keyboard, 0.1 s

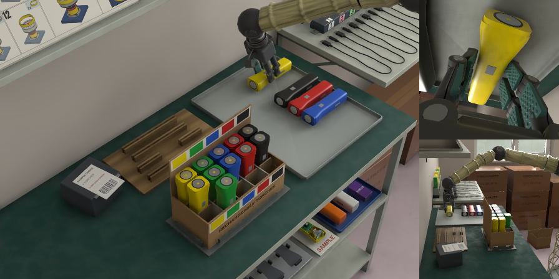R 175 1264 1649, 26 94 23, -69 1 72, 44. Base. Camera 2108, -1 69 72, 100 1 0

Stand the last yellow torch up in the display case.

> f1 s1
